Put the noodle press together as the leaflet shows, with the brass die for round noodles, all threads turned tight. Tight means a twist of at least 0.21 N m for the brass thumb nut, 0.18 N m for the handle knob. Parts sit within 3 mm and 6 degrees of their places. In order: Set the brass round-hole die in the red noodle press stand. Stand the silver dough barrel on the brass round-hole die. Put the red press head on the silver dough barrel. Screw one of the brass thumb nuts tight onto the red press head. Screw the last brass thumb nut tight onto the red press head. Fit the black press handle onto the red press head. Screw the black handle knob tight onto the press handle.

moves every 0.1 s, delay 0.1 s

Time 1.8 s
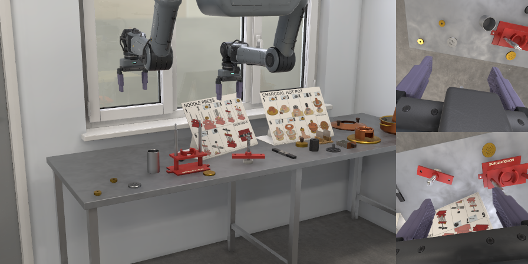C515 R536611822500600500412500453094e579557742 L433595786500600500588500547094e466550702

hold
B503499500
B512497500
B525494500
B537490500
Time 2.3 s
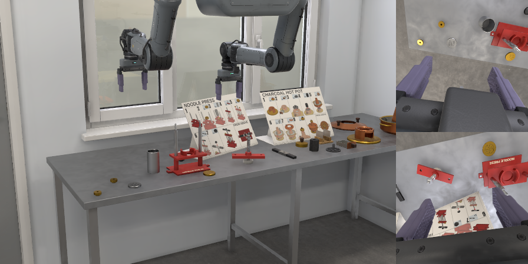C515 R535611827500600500412500453094e578557747 L432595791500600500588500547094e465550707

B547488500
B554486500
B559485500
B561484500
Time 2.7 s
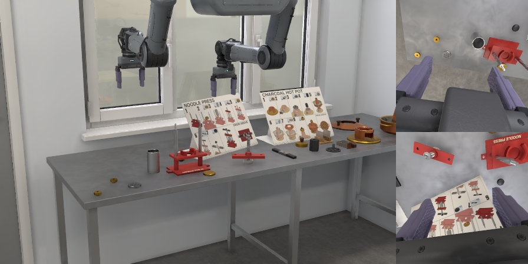C515 R529611850500600500412500453094e572557770 L426595814500600500588500547094e459550730

B560484500
B557485500
B552487500
B544489501
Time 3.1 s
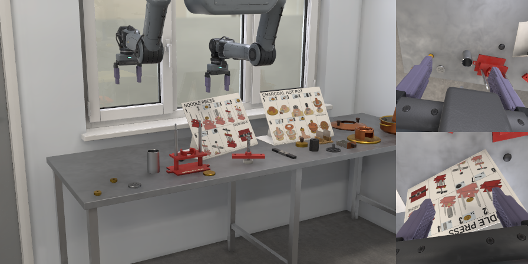C515 R523611876500600500412500453094e566557796 L420595840500600500588500547094e453550756

B533491501
B522494500
B510498499
hold
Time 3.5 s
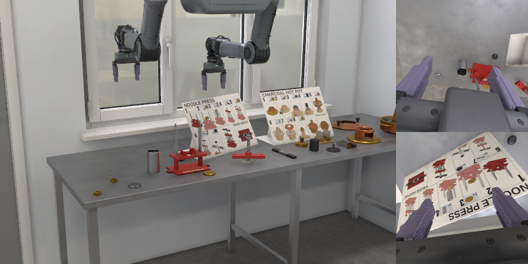C515 R520610887500600500412500453094e564557807 L417594851500600500588500547094e451550767

hold
hold
hold
hold
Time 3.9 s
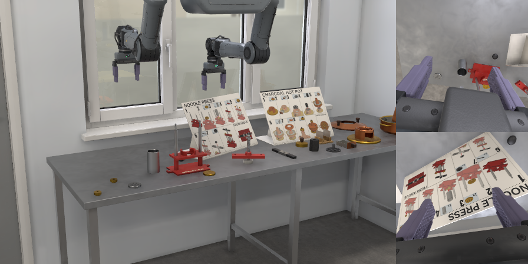C515 R521611886500600500412500453094e564557806 L418595850500600500588500547094e451550766

hold
hold
L498498502501500502500
L495495504501500504500
L492492506502501506500
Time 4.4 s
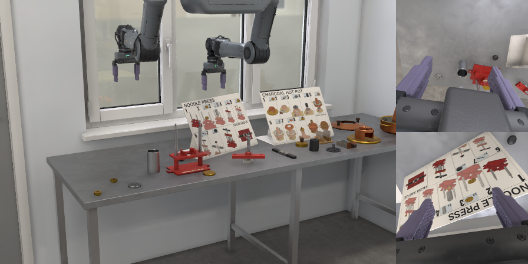C515 R521611886500600500412500453094e564557806 L417594851497600501588502547094e450549766

L490490508503501508500
L488488509504501510500
L487485511505502512500
L487484512505503513500
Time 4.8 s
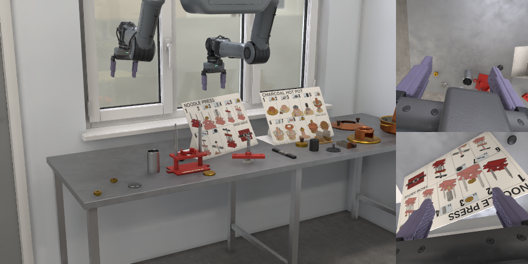C515 R521611886500600500412500453094e564557806 L412588855482598507588513545094e444549765

L488484512506503514500
L490484512507504515500
L492485511507505516500
L495487509507506516500
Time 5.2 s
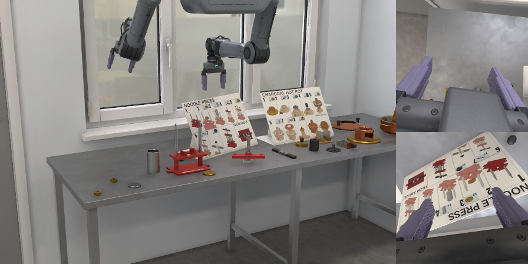C515 R521611886500600500412500453094e564557806 L407581860461590518586529542094e433546761

L499490509507509515500
L505491512507514515500
L515492518506520516500
L525494523505526516500
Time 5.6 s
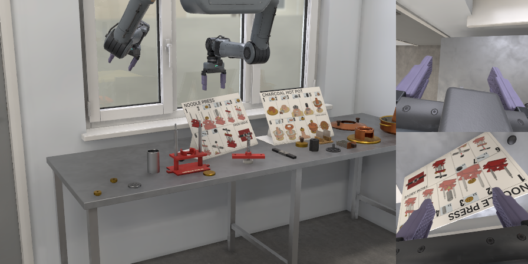C515 R521611886500600500412500453094e564557806 L410577866447576536584546528094e421541757

L534499522503531514500
L540507515500534513500e476480500
L541518504497534511500e474476500
L538528491494533509500e475476498
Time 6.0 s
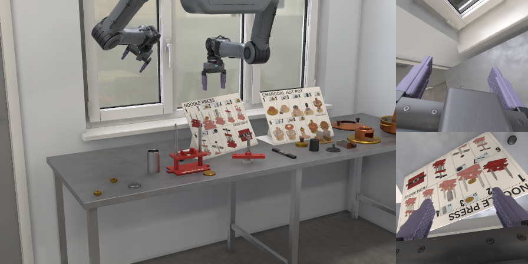C515 R521611886500600500412500453094e564557806 L426580872456566561577563488094e410532758

L534538477490532506500e477478496
L528544465487530504500e478477495
L520543457486527502500e480475495
L514539453485524501500e481473498
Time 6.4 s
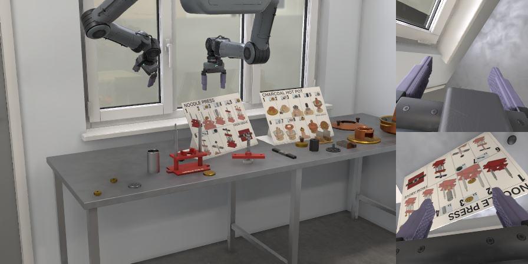C515 R521611886500600500412500453094e564557806 L438598858480574564558562447094e400521756

L507533451483521500500e482471502
L500526450482518499500e484470503
L493521449482514498500e486470502
L486518447482511498500e488471501
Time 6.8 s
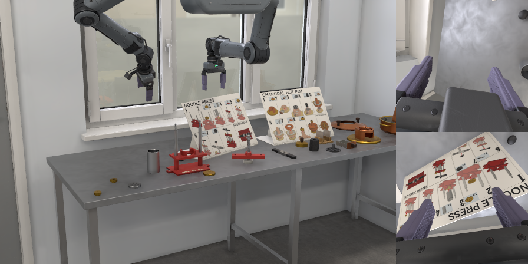C515 R521611886500600500412500453094e564557806 L438610836496589546540544419094e393509756

L482514446482508499500e489472501
L479510446482505500500e491475500
L479507449483503500500e493479499
L480504453484502500500e494481499
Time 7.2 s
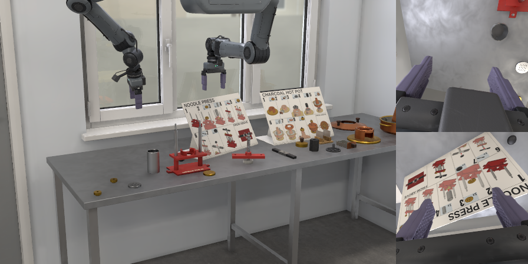C515 R521611886500600500412500453094e564557806 L429615812500598522533521408094e389498755

L481502459486501500500e495484499
L484499465488499500500e496486499
L487498472491499500500e497489498
L490499479493500500500e498492499
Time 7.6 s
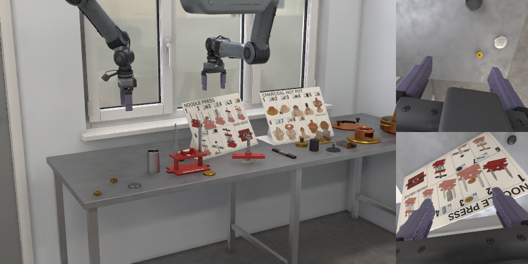C515 R521611886500600500412500453094e564557806 L422615796500600505533504406094e387492754

L494499486495500500500e499495500
L497499495
hold
hold
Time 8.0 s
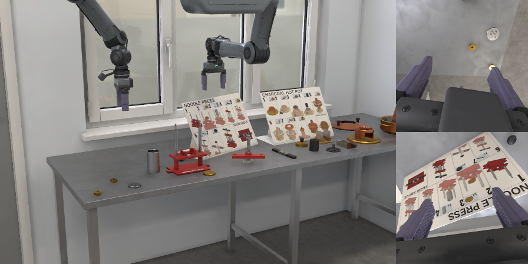C515 R521611886500600500412500453094e564557806 L420615792500600500533500406094e387490754

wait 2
R497500499500499500500
R493499497500498500500
R488498496500496499500
R483497494501495498500
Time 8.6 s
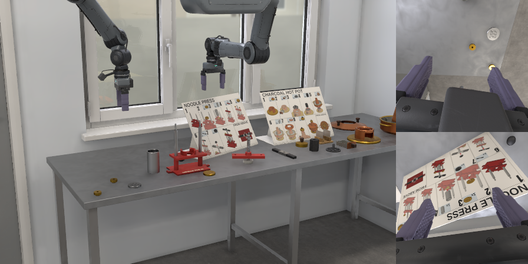C515 R518610885500600500413500451094e563557807 L420615792500600500533500406094e387490754

R479496492501494498500 L500500500
R476496489501492498500
R472496487501490498500
R469495483501489497500
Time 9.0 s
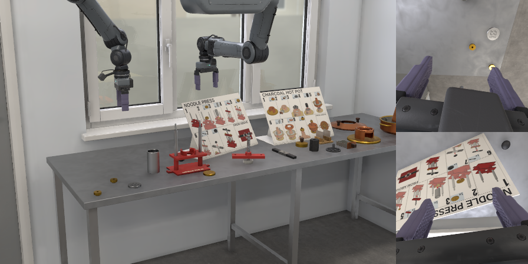C515 R509609881503600502419504442094e561556808 L420615792500600500533500406094e387490754

R467495480502488496500
R467496478503487495500
R467496475503486495500
R468497472503485494500
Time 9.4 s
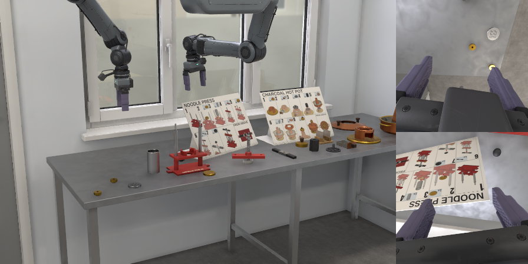C515 R494607872510599507432512428094e559555811 L420615792500600500533500406094e387490754

R470498469504484493500
R472499466505483493500
R476501465506482492500
R480503464507482491500
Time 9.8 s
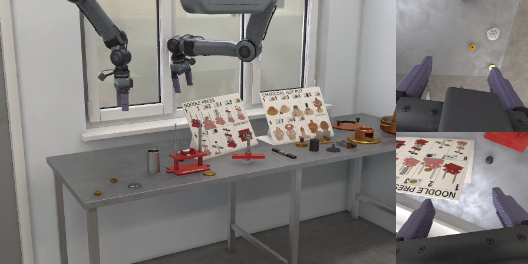C515 R482606858517597517454524415094e555553813 L420615792500600500533500406094e387490754

R484504465508482491500
R489506465509482490500
R494508466510482490500e491496503
R499510468511481490500
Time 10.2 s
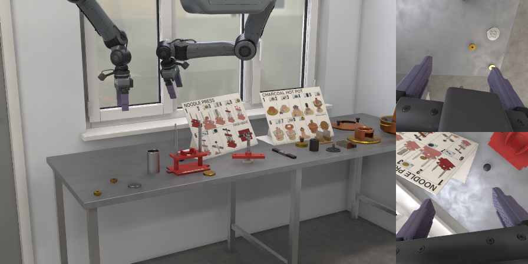C515 R475608842524590536483541410094e551551816 L420615792500600500533500406094e387490754

R504511471512481489500
R506511476512481490500
R504510480512480492500
R500508484512477495500
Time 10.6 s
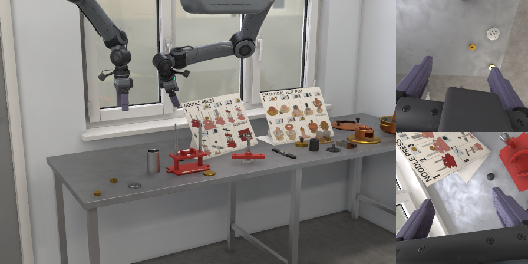C515 R477613831523577559516557420094e549549819 L420615792500600500533500406094e387490754

R488505486509472500500
R475501484503466504500
R468498478496461505500
R471497470490460503500e489473532
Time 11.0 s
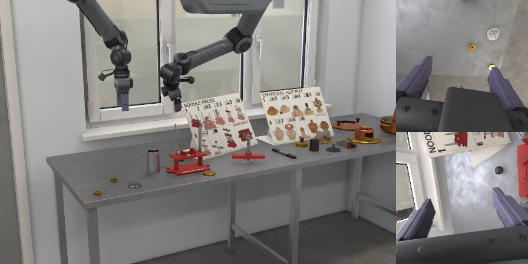C515 R470614823490570571548566441094e545541830 L420615792500600500533500406094e387490754

R483497465487462499500e489471531
R497497463486465496500e492470529
R512499466487468492500e494470527
R523501469488471489500e495470524
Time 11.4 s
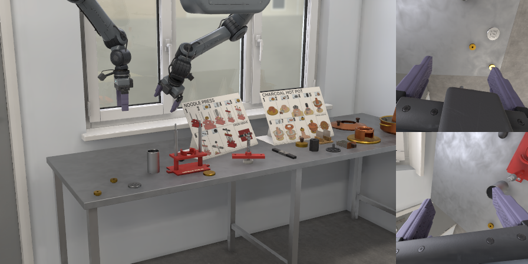C515 R465613809460581542576555466094e541528843 L420615792500600500533500406094e387490754

R533501474489475487500e496471521
R541501480491478486500e497472519
R545500486492480485500e497473517
R547499490493483484500e497475515
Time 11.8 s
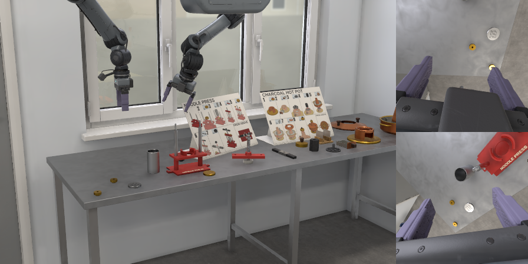C515 R481614799466593516593535491094e539516851 L420615792500600500533500406094e387490754

R546498495494486484500e498478512
R544496498495488486500e500480510
R540495500496490487500e499482508
R535495502497492488500e499485506
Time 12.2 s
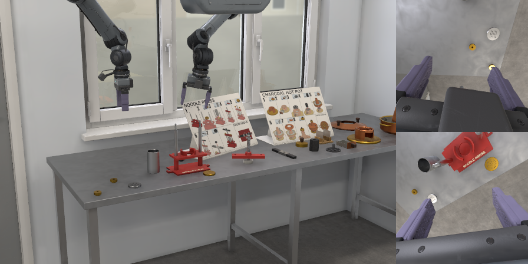C515 R501613798486599503599514509094e539507856 L420615792500600500533500406094e387490754

R527495502498495491500e499488504
R520496502499496493500e499491503
R513497501499497495500e499494502
R507498500e499497501
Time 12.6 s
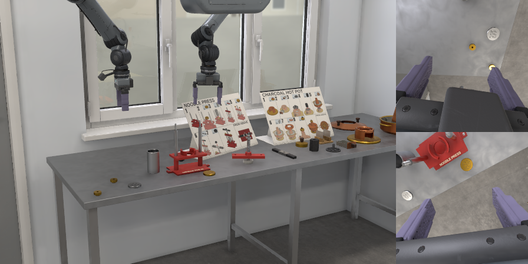C515 R512611799499600500599501517094e539503857 L420615792500600500533500406094e387490754

hold
hold
hold
hold
hold
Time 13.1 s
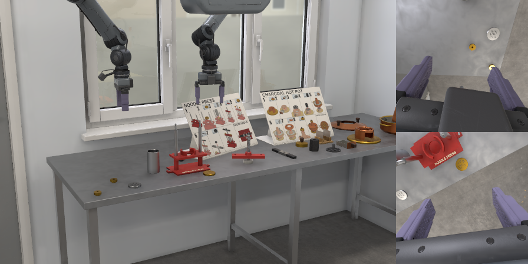C515 R514611799500600500598500517094e538502858 L420615792500600500533500406094e387490754

hold
R500503500 L500503500
R500508500e500508500 L500508500e501507501
R500514500e500515500 L501514500e500514501
R500519500e500520500 L501518500e500519500
R500523500e500522499 L500523500e500522500
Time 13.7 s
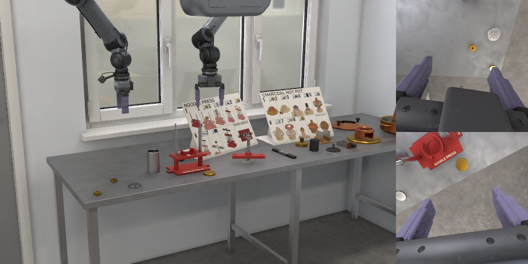C515 R513616799500600500598500517094e539508857 L421620792500600500533500406094e387496754

R500526500e500524499 L499526500e501524501
R500525500e500524499 L500525500e501524501
R500522500e500522500 L500522500e500522500
R500522500e500522500 L500522500e500522500
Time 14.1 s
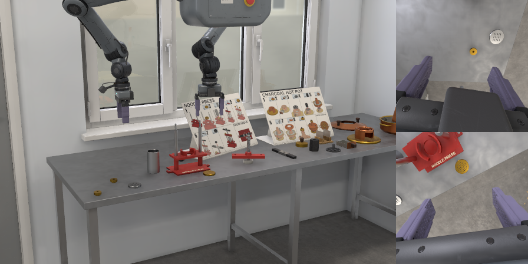C515 R513627799500600500598500517094e539518857 L421631792500600500533500406094e387506755

R500522500e500522500 L500522500e500522500
R500521500e500522500 L500521500e500522500
R500522500e500522500 L500521500e500522500
R500522500e500522500 L500521500e500522500
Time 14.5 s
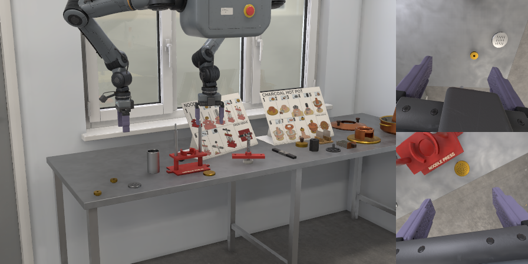C515 R513636799500600500598500517094e539528857 L420640792500600500533500406094e387516755

R500521499e500522500 L500522500e500522500
R500521500e500522500 L500522500e500522500
R500522500e500522500 L500522500e500522500
R500522500e500522500 L500522500e500522500
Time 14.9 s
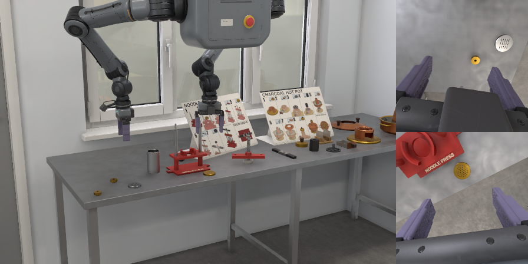C515 R513646799500600500598500517094e539538857 L420650792500600500533500406094e387526755

R500521500e500521500 L500521500e500522500
R500517500e500519501 L500517500e499519499
R500512500e499515501 L500512500e499515498
R500506500 L500506500
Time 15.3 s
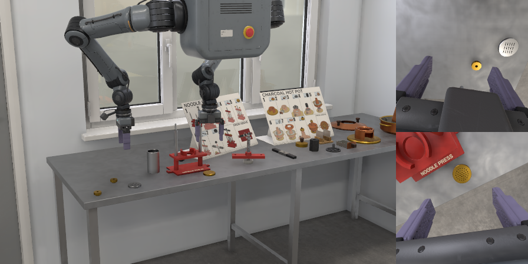C515 R514654799500600500598500517094e539546857 L420659792500600500533500406094e387534754

hold
hold
hold
R500501500
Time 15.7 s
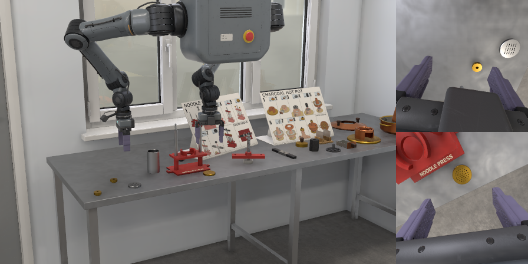C515 R513655799500600500598500517094e539547857 L420659792500600500533500406094e387534754

R500501500500500500484
R500509500e506512498
R500522500e517528496
R500535499e523539492
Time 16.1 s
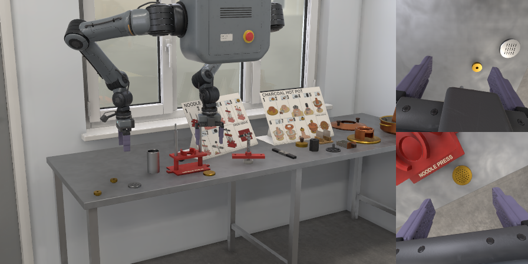C515 R513660799500600500598500517093e542552857 L420659792500600500533500406094e387534754

R500544500e525542488
R501546500e520537485
R501544500e513530485
R500535500e512525486
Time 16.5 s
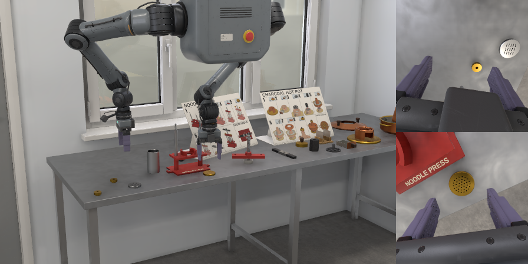C515 R514679799500600500598500517078e550568851 L421659792500600500533500406094e387534754

R500524500e510518489
R500513501
R500505501
R500501500
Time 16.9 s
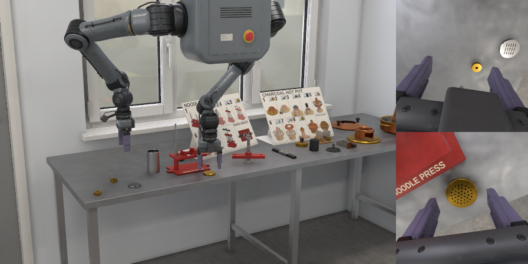C515 R514686799500600500598500517078e553573848 L420659792500600500533500406094e387534754

hold
hold
hold
R500507501
R499513502
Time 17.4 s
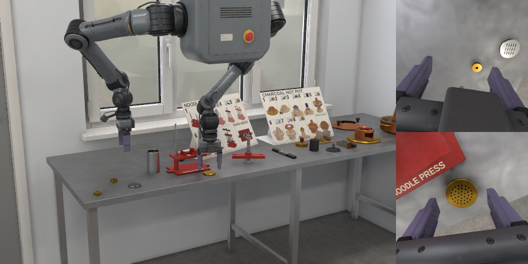C515 R514687799500600500598500517078e553573847 L421659792500600500533500406094e387534754

R499513501
R499509501e503508494
R500505500e504506496
Re502503498
